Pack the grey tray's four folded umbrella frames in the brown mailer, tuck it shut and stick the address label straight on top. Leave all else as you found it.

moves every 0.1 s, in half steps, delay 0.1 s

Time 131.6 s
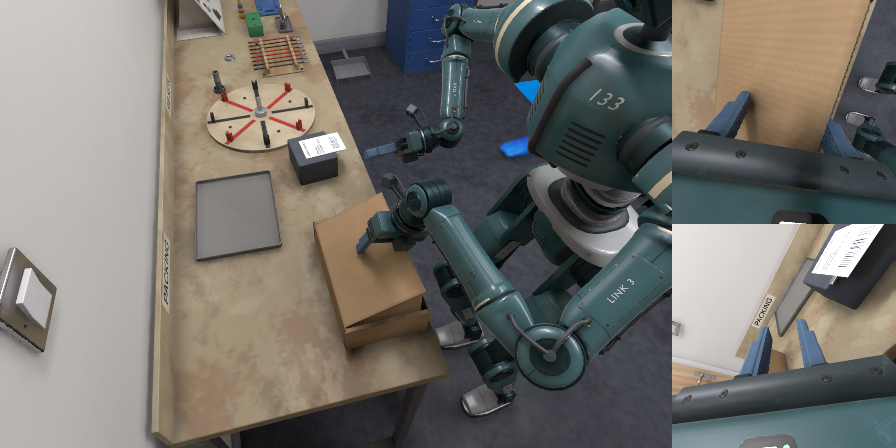C551 R515681457403514481497571570031e580635530 L518685385466592518592530525079e572645309

hold
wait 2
R494498511494500495500 L509506502502500488505
R490498525486502489503 L517506504505502481515
R487496536478504483500 L525508504507504475500
R485496542475504477500 L526512506507504472505
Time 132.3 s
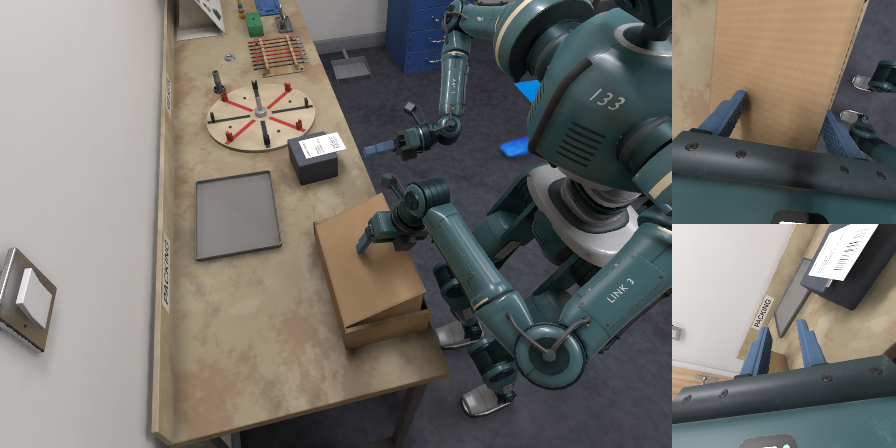C551 R514681460404518481501576565034e579628532 L520685385472594520594522525095e571645309

R482494545475504477500 L528522507503502477500
R482492545473504479500 L522528505503500484500
R483494543472504478500 L513530503503500487500
R482494545472504478503 L507526501503500487500
R484494546473504479500 L503516500
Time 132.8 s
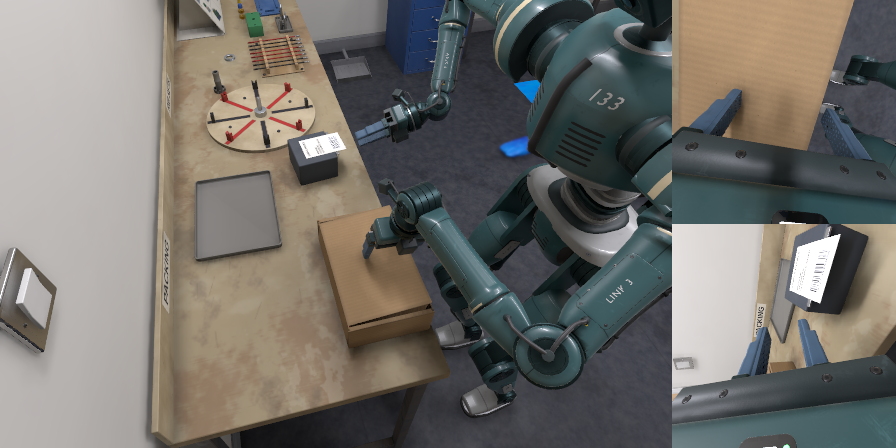C551 R509679473409534477523588542037e578607535 L525690386488596524597506525098e572647311

R484494546473504479500 L503508500
R483494543473504479500
R485494542473504479500
R488494534478504480500
R492496527484504485503
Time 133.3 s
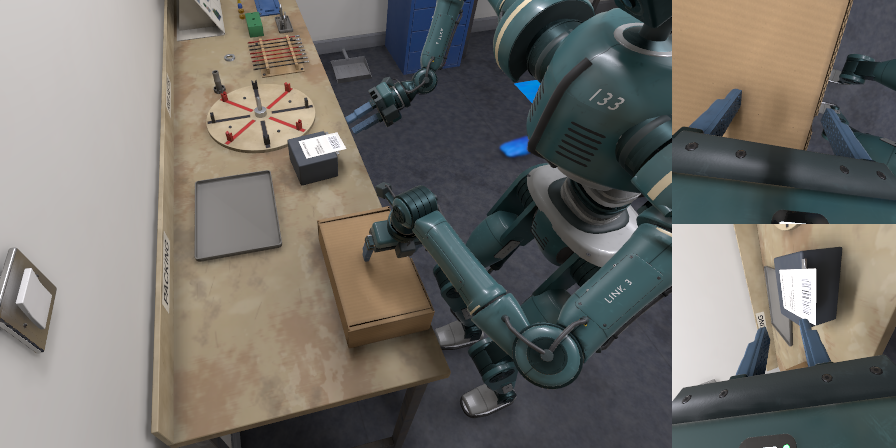C551 R505677483415544471539589521037e579592534 L525691386488596524597505525098e572647311

R495498516
hold
hold
R500500500500500500500
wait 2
R495520496 L499482494504500498495
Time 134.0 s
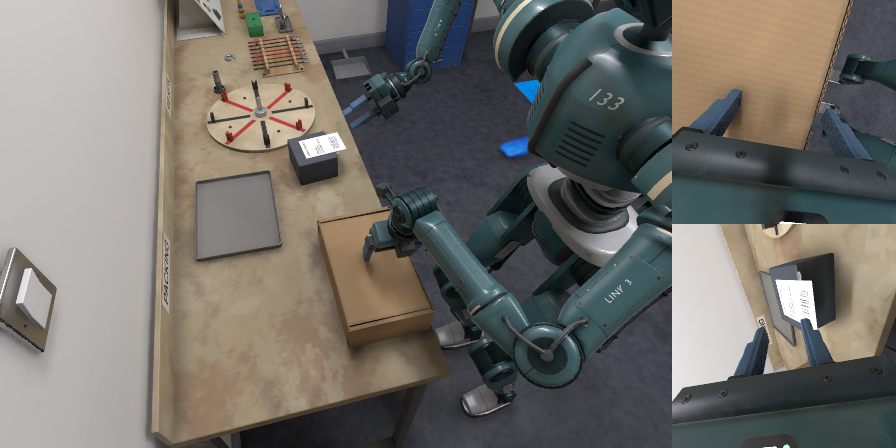C551 R505677486417547470544588516040e579590534 L525691386488596524597505525098e572647311

R491542495 L494460488508500499475
R488556493 L484456469519496505500
R483554492500500500497 L476468453531494507468e550504448
R475542490 L472476442537494509500
R466526488 L471478441537494509466
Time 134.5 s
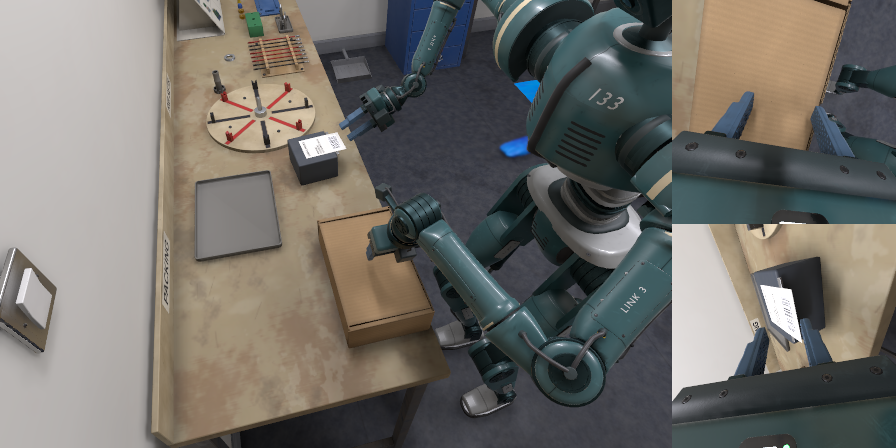C551 R500689484417547470544588516037e577605535 L521682377484589543596504528058e581646300

R464512487 L472478442537492509500
R469504488 L472478442538492510463
R482500493 L471478441538492510500
R494500498 L471478441537492509470
L478480451529494508500
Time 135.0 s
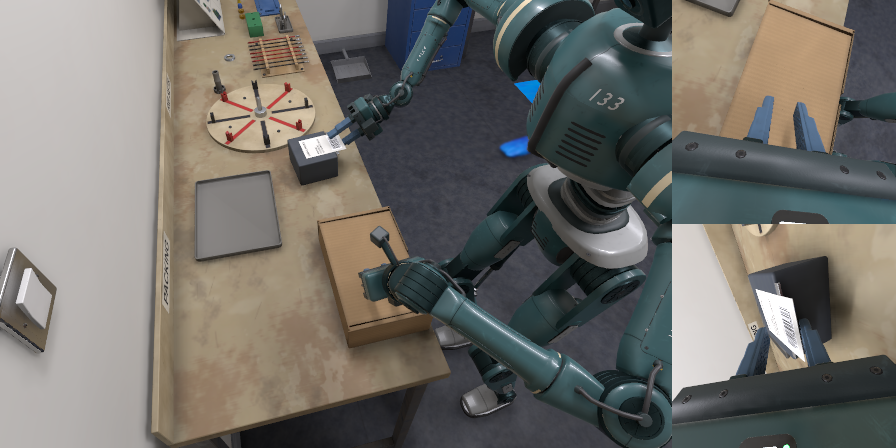C551 R494691482417547470544588516037e577612535 L513675361473567569593501536013e595647291

R500500500 L483484461522496508500
L491492480512498504500
hold
hold
hold
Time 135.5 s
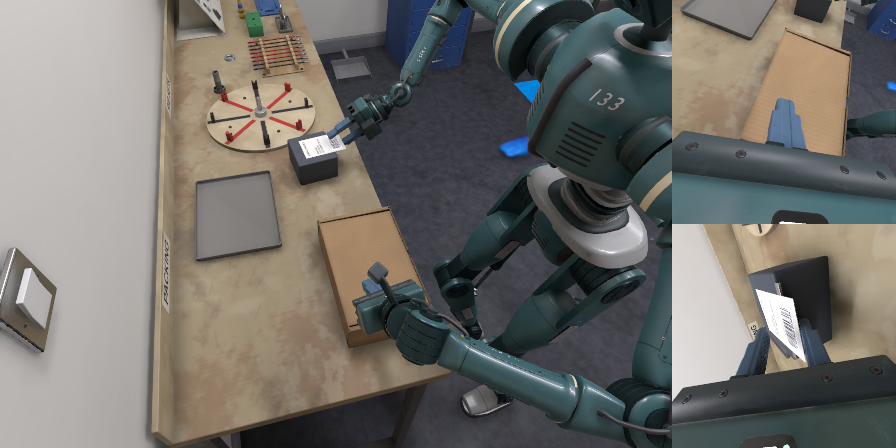C551 R494691482417547470544588516037e577612535 L511673356469559575593501538000e599648290

hold
R500500500498500499462
hold
hold
hold
hold
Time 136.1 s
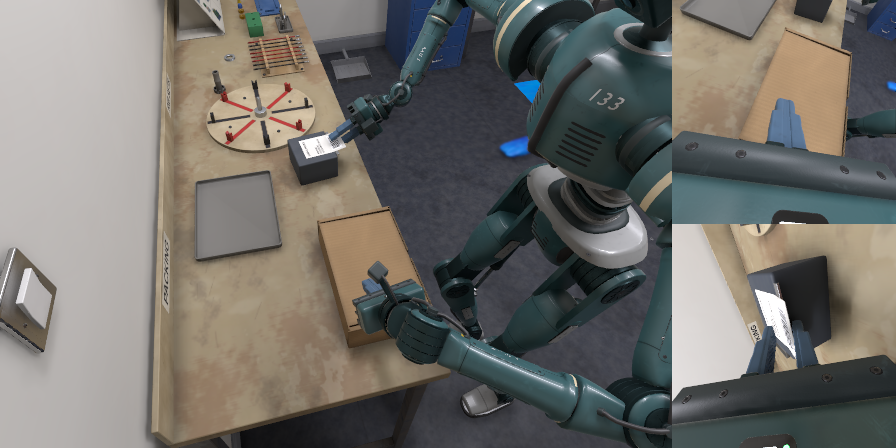C551 R495691482417548470545588516009e577612535 L511673356469559575593501538000e599648290

R496496499500502503500
hold
hold
R497502500
R496490499
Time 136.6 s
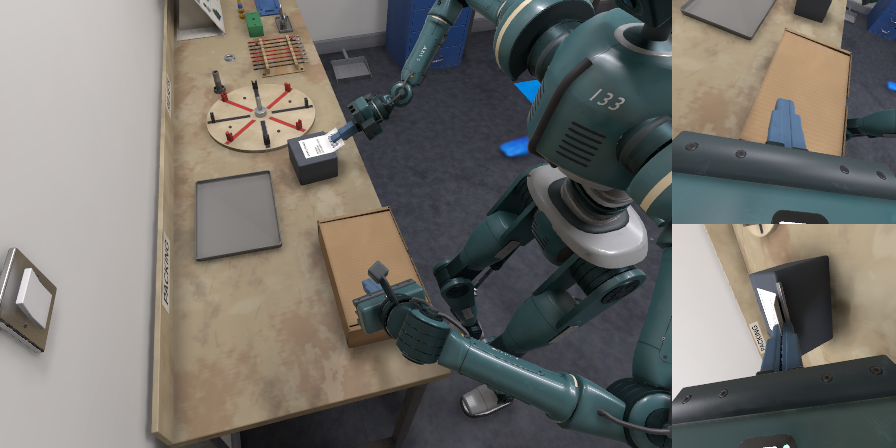C551 R494690482417547471544588516000e577611535 L511673356469559575593501538000e599648290

R491476498
R487464497499500502500
R481456495498500506500
R481456492494500513500
R482450491492500522500
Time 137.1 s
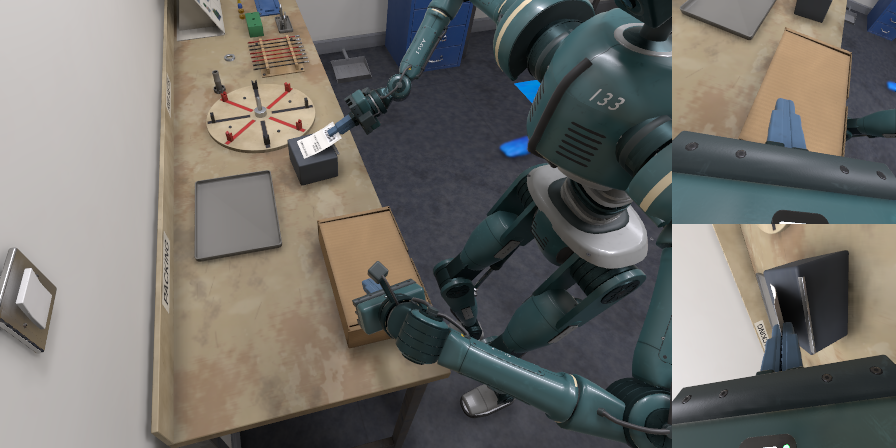C551 R490681481415542470540591514000e577607535 L511673356469559575593501538000e599648290

R492454475492500527500
R503464454492502527500
R519482428493502518500
R528496410495502509500
R534502399499502504500
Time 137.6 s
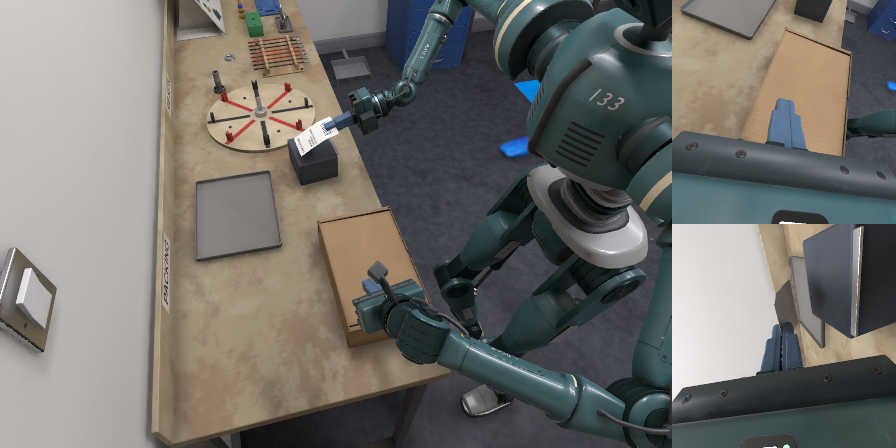C551 R493674466408524469523597507000e576617534 L511673356469559575593501538000e599648290

R536502398499504504500
R536504398e486594466
R534504399500502503500e484594456
R534502399499502504500e485598445
R536504401499504504500
